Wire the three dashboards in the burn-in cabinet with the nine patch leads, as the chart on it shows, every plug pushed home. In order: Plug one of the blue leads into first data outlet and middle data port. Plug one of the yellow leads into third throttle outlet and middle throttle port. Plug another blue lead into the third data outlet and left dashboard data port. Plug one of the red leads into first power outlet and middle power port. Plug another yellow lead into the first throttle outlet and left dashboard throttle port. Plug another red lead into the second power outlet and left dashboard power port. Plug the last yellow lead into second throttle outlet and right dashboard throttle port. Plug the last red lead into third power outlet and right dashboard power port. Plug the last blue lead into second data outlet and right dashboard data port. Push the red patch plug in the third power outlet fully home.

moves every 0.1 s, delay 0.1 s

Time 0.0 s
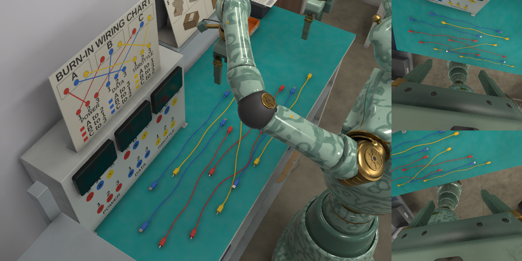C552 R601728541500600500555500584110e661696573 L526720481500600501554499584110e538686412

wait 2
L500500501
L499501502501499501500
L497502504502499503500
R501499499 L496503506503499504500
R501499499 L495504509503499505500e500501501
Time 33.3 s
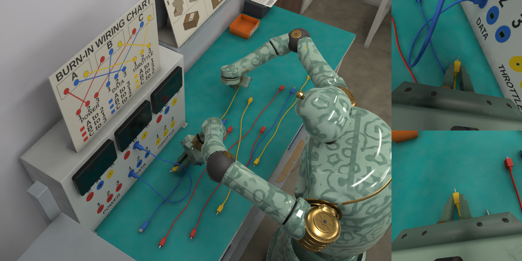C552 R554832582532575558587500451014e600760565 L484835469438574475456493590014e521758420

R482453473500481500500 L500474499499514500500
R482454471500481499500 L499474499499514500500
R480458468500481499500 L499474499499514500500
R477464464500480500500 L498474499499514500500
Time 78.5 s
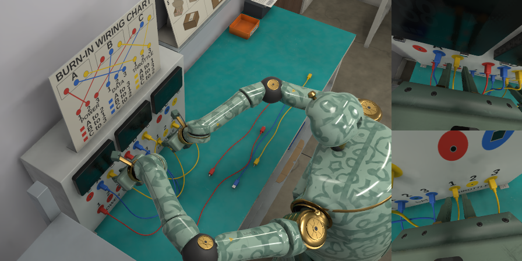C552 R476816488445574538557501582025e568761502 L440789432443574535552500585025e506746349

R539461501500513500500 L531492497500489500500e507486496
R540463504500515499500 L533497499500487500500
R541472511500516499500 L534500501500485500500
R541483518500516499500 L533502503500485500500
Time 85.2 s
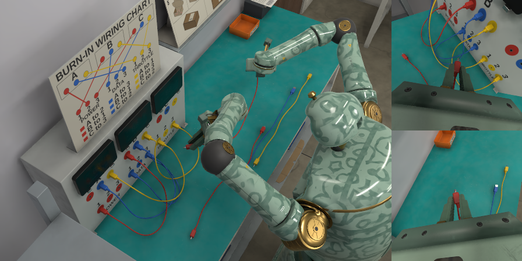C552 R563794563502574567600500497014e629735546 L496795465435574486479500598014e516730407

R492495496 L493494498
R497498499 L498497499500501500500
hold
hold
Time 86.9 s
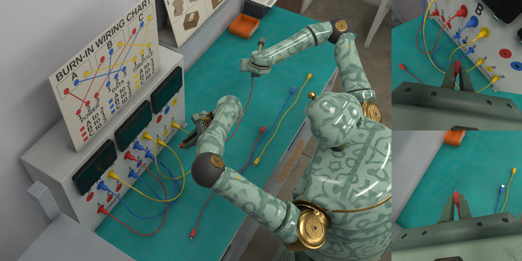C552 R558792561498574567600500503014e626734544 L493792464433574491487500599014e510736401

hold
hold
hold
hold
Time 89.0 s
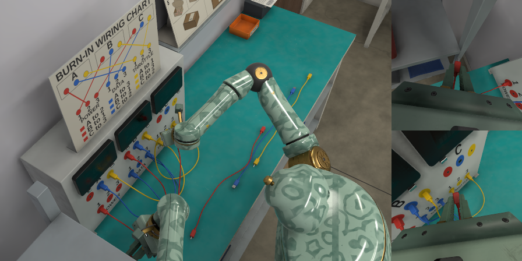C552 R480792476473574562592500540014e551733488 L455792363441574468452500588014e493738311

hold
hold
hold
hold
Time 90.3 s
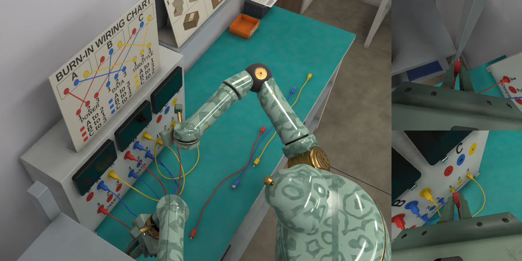C552 R480792477473574561592500540014e550734487 L453792366438574473461500592014e494737310

R496499483500496500500 L488496513501517500500
R491500470500494500500 L488497513501517500500
R486499459500492500500 L488496513500517500500
R482499452500490500500 L488497513500517500500
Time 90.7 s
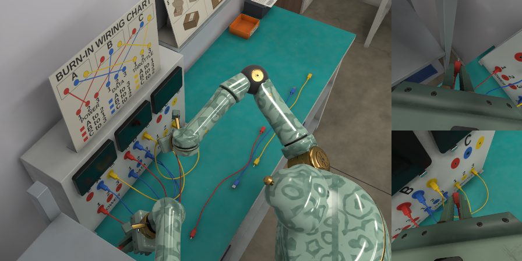C552 R478792468469574560589500546014e547733484 L448790371434574489483500599014e493739307

R480500450500489500500 L488497513501517500500
R478500451499489500500 L488497513501517500500
R477501451499489500500 L489496514500517500500
R477501452499489501500 L489496513500517501500
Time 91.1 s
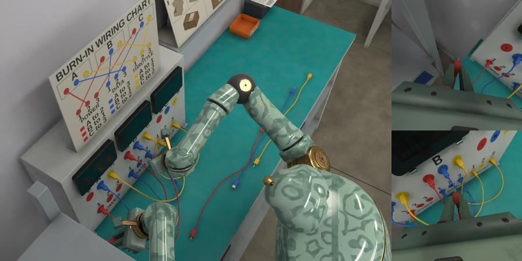C552 R469792448461574554581500559014e536732473 L443789377433574505508500600014e492742303

R477502452500489501500 L488496513500517501500
R477506455500489500500 L488497513501517500500
R477513461500489500500 L488497513501517500500
R477524471499489501500 L489497514500517500500
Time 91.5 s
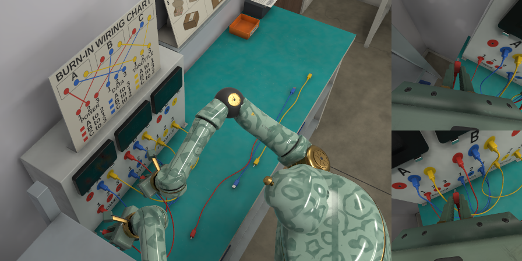C552 R459794429453574548571499570014e527733460 L437788382437574521532500595014e491746301

R477534481500489501500e483529493 L488497514500516500500e499505500
R477541489500489501500 L487499514500513500500e497510505
R477542494500490500500 L486500513500510500500e496513508
R477537500500493500500 L487502510
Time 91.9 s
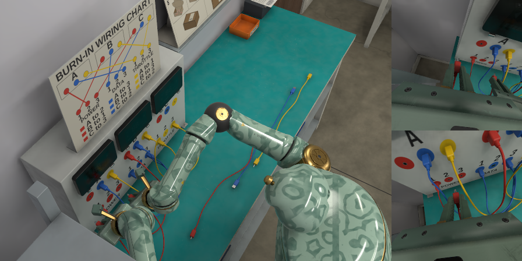C552 R449808421446574540560500580014e519744455 L432788388443575534551500586014e490750302

R477530506500495501500 L490501507
R478522511 L496500504
R479517514
R483512512
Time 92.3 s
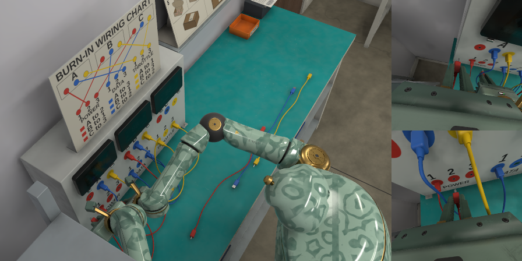C552 R440820423444574537555500583014e516754454 L428788391444575535553500585014e489752305

R489508509500500500500
R495503505
hold
hold
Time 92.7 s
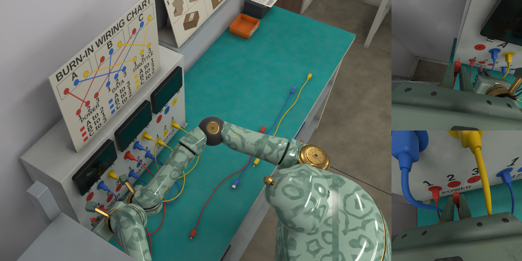C552 R435823426444574537555500584014e515759453 L428788391443575535553500585014e489752305

hold
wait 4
R497499502
R494499504
R494499504
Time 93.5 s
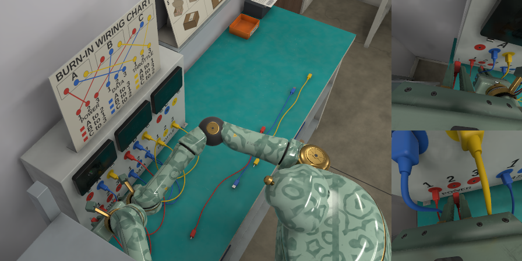C552 R434823427444574537555500583014e515759453 L428788391443575535553500585014e489752305

R496499503
R497499502
R497499502
R496499503
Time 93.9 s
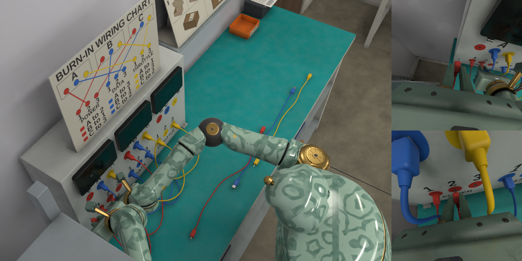C552 R432823428444574537555500584014e515760453 L428788391443575535553500585014e489752305

R494500505
R492500506
R491500507 L500500500500501500500
R490500507
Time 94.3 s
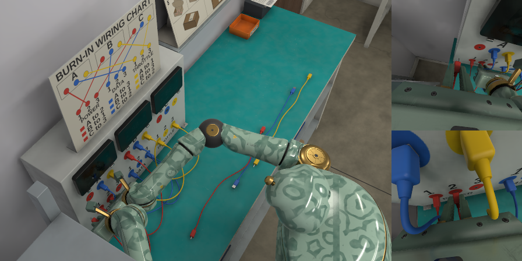C552 R431823429445575537555500584014e515760452 L429788391443574535553500585014e489752305

R490501507
R489501508
hold
hold
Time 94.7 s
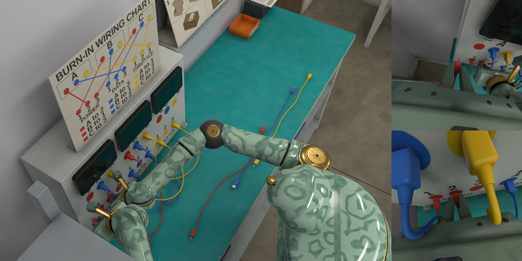C552 R431823429445575536555500584014e514761452 L429788390443574536554500584014e489752305

R495501504
R501501501501500502511
R502501500
hold
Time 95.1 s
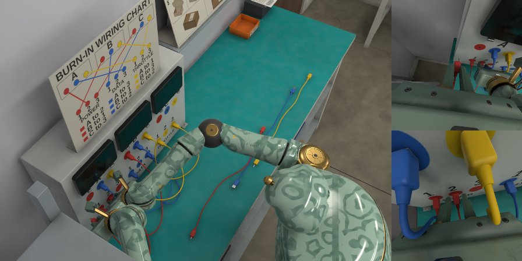C552 R431824429445575537555500584025e515760452 L428789391444575536554500584014e489753305

hold
R501498499
R504494497
R509488495
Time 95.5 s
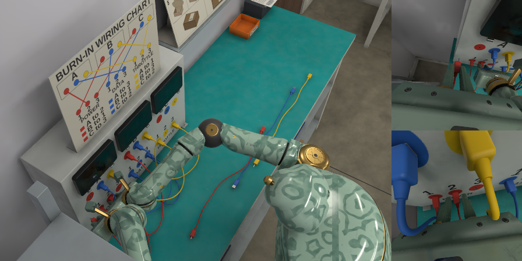C552 R431823429444574537555500584025e515760453 L428788391444575536554500584014e489752305

R517479492
R523473490 L501499501
R530469492 L502500505
R534470495 L504501511500499500500
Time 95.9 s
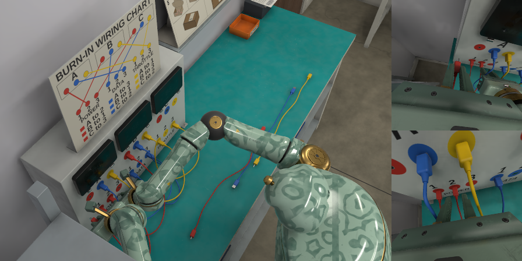C552 R438815425444574537555500584025e517753454 L428788391444575536554500584014e489753305

R536470502 L506502520
R536470507 L508504528500499501500
R535472514500499499500 L508505531500499501500
R531475518 L505505529
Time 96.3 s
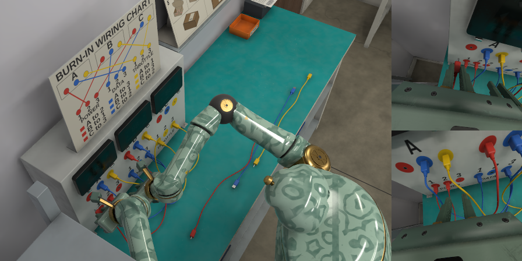C552 R453802426443574536554500584025e523742461 L431790400443574535553500585014e489752312

R524480516 L499506522
R516487511e513496516 L493507516
R508494505e506499508 L490508510
R504498503 L490506507
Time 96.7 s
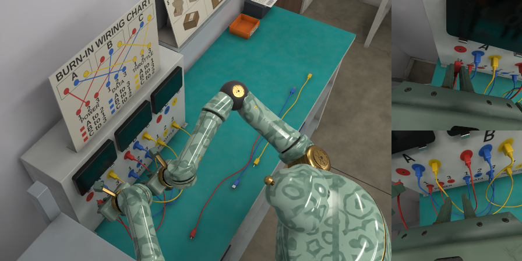C552 R461795432443574536553500585025e531736470 L429793409443574535552500585014e489754322

L494502504
L497502502
hold
hold
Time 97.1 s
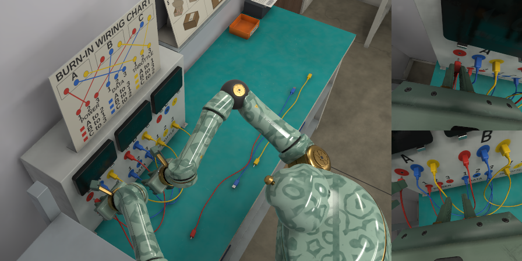C552 R462795433444574536554500584025e532736471 L427795411443574535552500585014e490756326

hold
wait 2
L498498502
L495498504
L495498505
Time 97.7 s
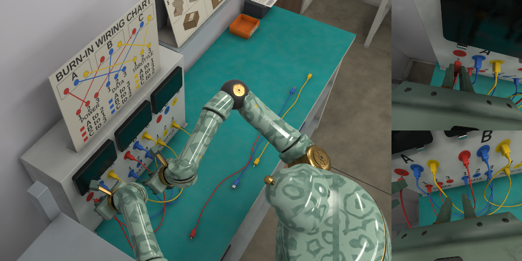C552 R462795433444574536554500584025e532736471 L426795411443574535552500585014e490756327

L496499504
L496499502
L496499502
L496499503
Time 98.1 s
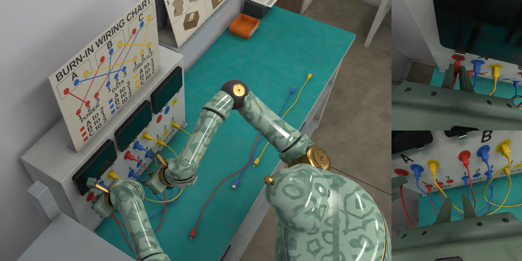C552 R462795433444574536554500584025e532736471 L424794412443574535552500585014e490757330

L494499504
R500500500 L492500505
L491500506
L489500507
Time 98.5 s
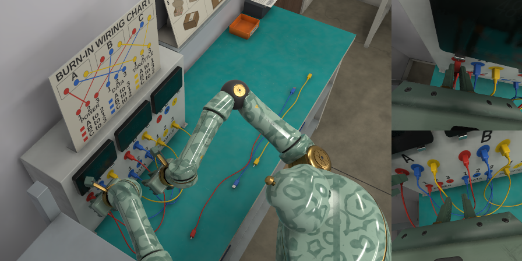C552 R462795432444574536554500584025e532736470 L423794413444575534552500585014e491757333

L488500507
L489500506
L489500506502499503500
hold
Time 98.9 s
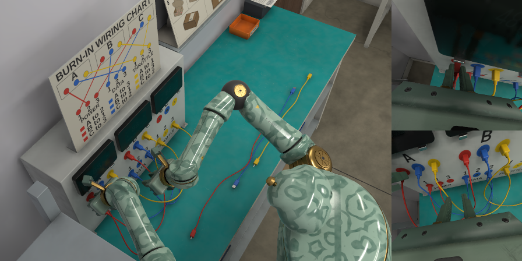C552 R463795432443574536554500584025e532736470 L422794414445576534552500585014e492758336

hold
L495500503
L500501499502500503511
L502500499
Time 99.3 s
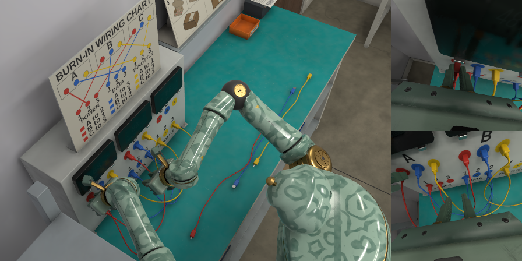C552 R462795432444574536554500584025e532736470 L422794414444576534552500586014e492758335

hold
hold
R501499500
R503499504500501500500 L504495497
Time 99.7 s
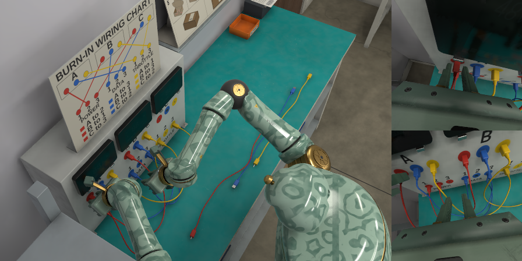C552 R462795433444574536554500584025e532736471 L422794414443574535552500585025e491758332

R507498510500503500500 L509489495
R513497518500506500500 L516481490500498500500
R517497524500509500500 L522480488500496500500
R519496528500510500500 L523487487500491500500
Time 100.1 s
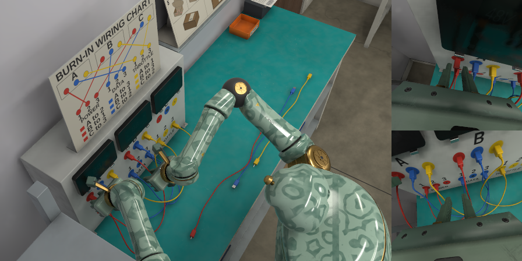C552 R464795437445574538557500582025e534735473 L426791411443574535551500586025e490754328

R520496530500511500500 L523498488500487500500
R520496531500511500500 L522506490499483500500
R520496531500511500500 L522510491499481500500
R520496530500510500500 L522511491500480499500e504494509
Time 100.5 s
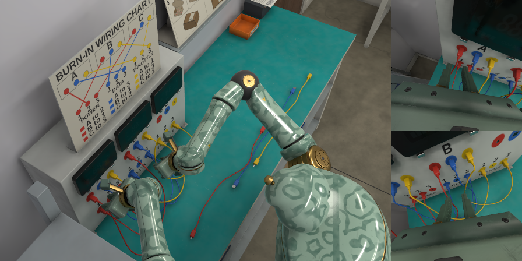C552 R472793449452575546569500573025e541733479 L435789406437574524536500593025e491748324

R520496529500510500500 L522511491500481499500e504495511
R520496530501511500500 L521512490499481500500e505495513
R520496530501511500500 L521511491499480500500e506495516
R520496530500511500500 L522511491500480500500
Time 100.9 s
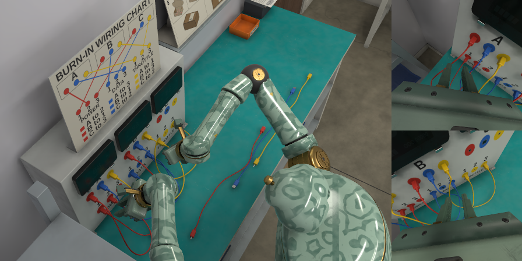C552 R480792461458574552579500562025e549733485 L444794403433574506509500600025e493745328

R520496530500511500500 L522512491500481500500
R520496530500511500500 L521511490500481500500
R521496530501510499500 L521511490500480500500
R520496530501510499500e519510515 L522511491499480499500
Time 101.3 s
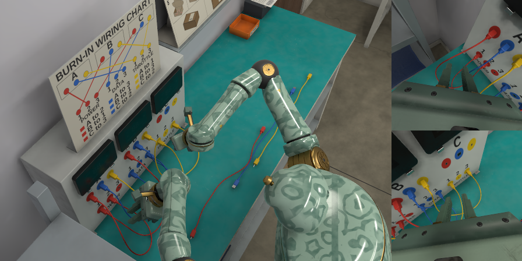C552 R488791474467575558587501549025e557734491 L452799399434574488481499598025e495744335

R519496529500510500500e518512514 L522512491499481499500
R519497528500510500500e518512513 L522512491500481500500
R517497525501509500500e515511510 L521512490500481500500
R512497518501507500500 L521511490500480500500
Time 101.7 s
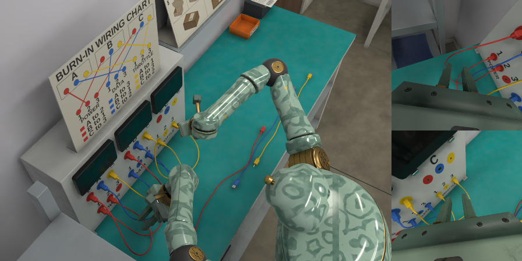C552 R496790486476575562593500536025e565738497 L461804395440574470454500589025e498744342

R507498511500504500500 L521511491500480500500
R504498504500502500500 L521511491500481500500
L521511490500481500500
L521511491500481500500
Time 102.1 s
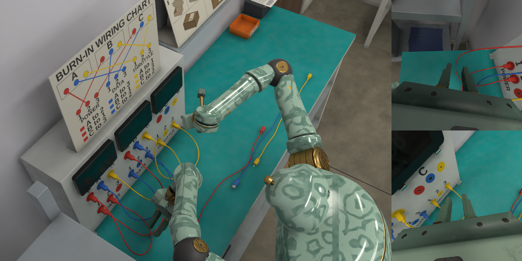C552 R500789492480575563595500530025e569740499 L470809391451574454431499573025e500747348

L519511492500482500500
L515508493500487499500e499509504
L510505495500491499500e498508501
L505502497
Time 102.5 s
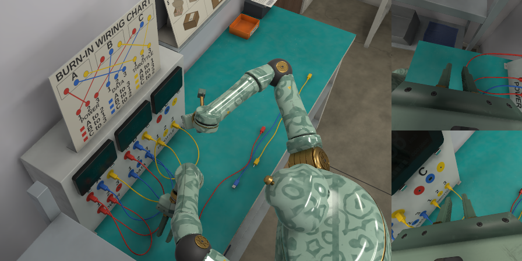C552 R500789492480575564595500530025e569740499 L477813388464574444416500554025e501750350

hold
L501499500
hold
hold
B499496493
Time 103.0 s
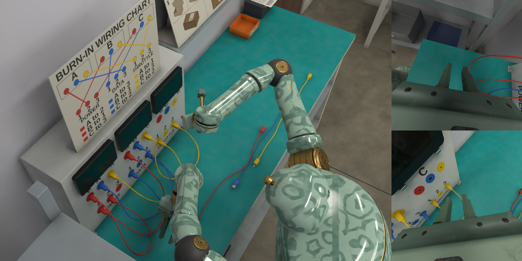C552 R500789492480575564595500530025e569740499 L479814388466574442414500551025e500751350

B497488481
B494479467
B491472454
B489466442
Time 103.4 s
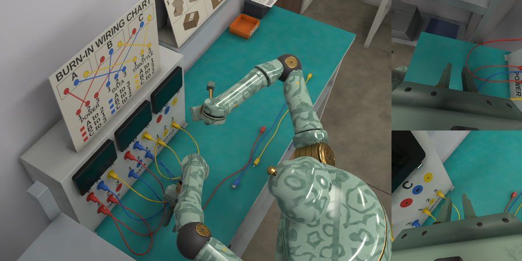C552 R511789503485575565597500523025e577740504 L483814401463575445417500556025e502751360

B487460433
B485456426
B484454423
B484453421
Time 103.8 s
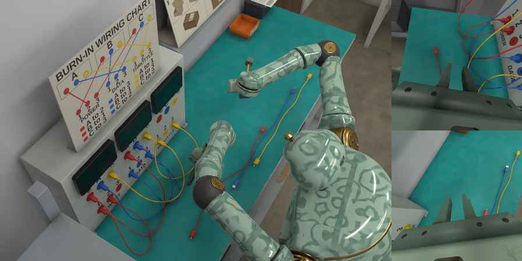C552 R550789535498575566600500504025e612740522 L502814440453575453430500571025e512751393

B485454423
B485456427
B487460434
B489466444
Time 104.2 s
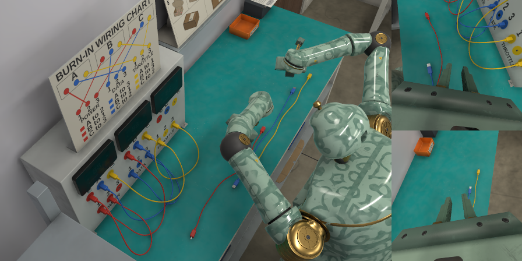C552 R599789560512575565598500482025e658740533 L532814478443574464447500585025e531751431

B492473455
B494480467
B497489481
hold
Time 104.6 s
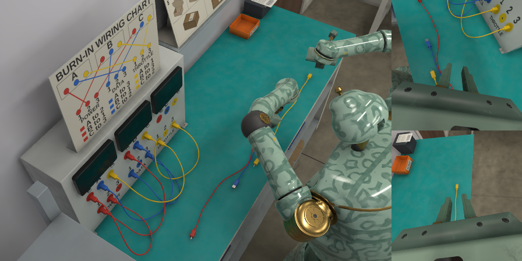C552 R628789569519575564596500471025e687740536 L552814496439574472458500591025e548751451

hold
hold
R501500500
hold
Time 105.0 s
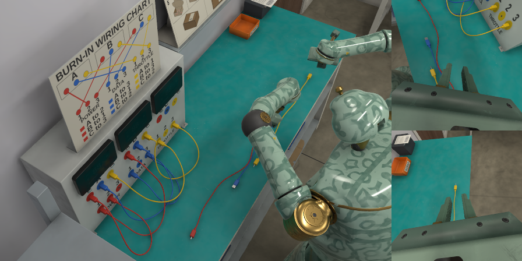C552 R629789569520575564595500470025e690740536 L552814496439574472458500591025e549751453

hold
hold
R501507501500501500500 L502499497500498500500
R501516504500502500500 L504500493500495500500
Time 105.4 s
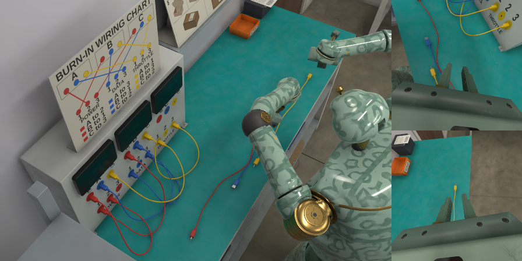C552 R629789569520575564595500470025e690740536 L552814496439574472458500591025e549751453

R501528508500504500500 L507502488500491500500
R501537511500505500500 L508504485500488500500
R502542514500506500500 L509507484500486500500
R502541519501506500500 L510511484500486500500
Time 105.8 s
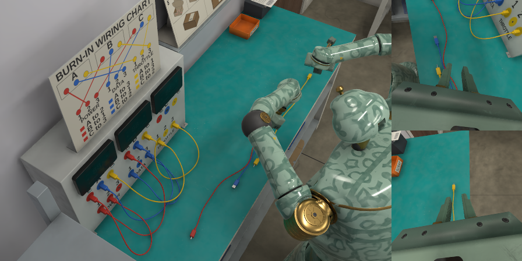C552 R629802573524575562593500464025e687744538 L555815491444574464446500584025e549751453

R503536527501506500500 L510513484500486500500
R504530534500507501500 L509514484500485500500
R505527537500507501500 L508515485500485500500
R504526538500506500500 L508516486500486500500
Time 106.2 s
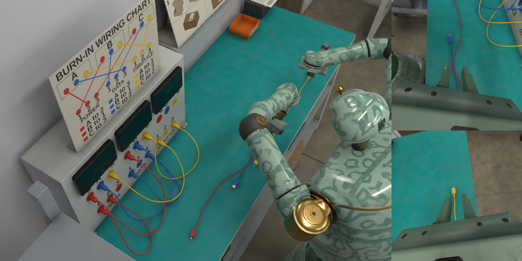C552 R631817585531575559589500454025e682752542 L559821485453574453430500571025e547756453

R503527530500504500500 L506519490500488500500
R502527521501503501500 L504522493500490500500
R501523511501502501500 L502520496500494500500
R501516504 L501514498500497500500
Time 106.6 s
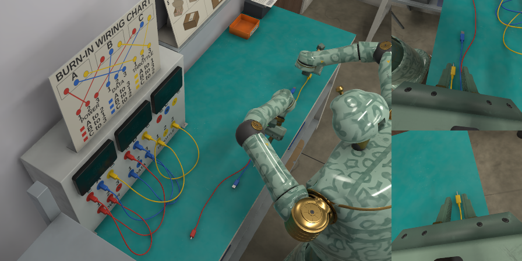C552 R632829597534574558586500449025e676759544 L561829481461574446419500559025e545764453

R501507500 L500507499500498500500
R500502499500500500500
hold
hold
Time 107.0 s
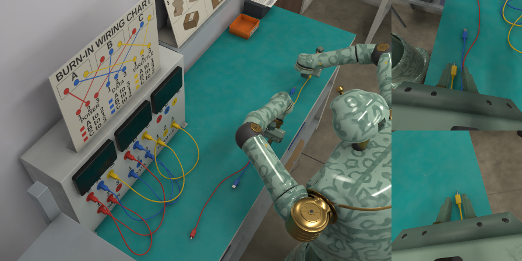C552 R632832597535574557586500448025e675761544 L561832481462574445418500557025e545767454

R501504501500501500500 L501505499500498500500
R502511501500502500500 L502511498500496500500
R501517501500502500500 L502517498500496500500
R501518501500502500500 L501518499500496500500
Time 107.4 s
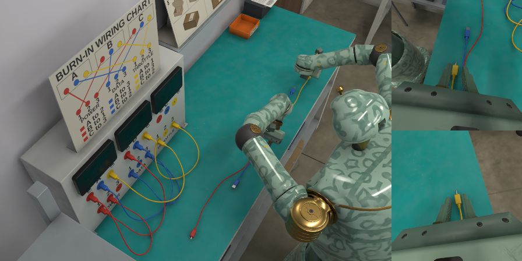C552 R632835597536574557585500447025e674762545 L561835480464574443416500554025e545769454

R501514500 L501515499
R500510500 L500510500
hold
L500501499
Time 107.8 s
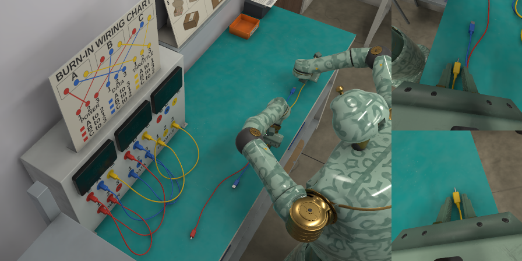C552 R632841598537574556584500446025e672766545 L561841480466574442414500551025e546774454

hold
R501499499500500500475 L500500499500500500475
hold
hold
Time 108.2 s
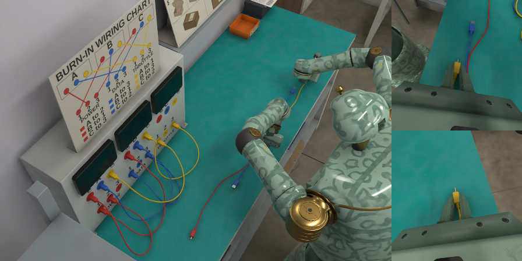C552 R632841598537574556584500446014e672766545 L561841480466574442414500551014e546774454

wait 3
R499494498 L501494501
R498488497500499500500 L501488502500501500500
R496476495500496500500 L499477503501504500500
R494466493500492500500 L497467503500508500500
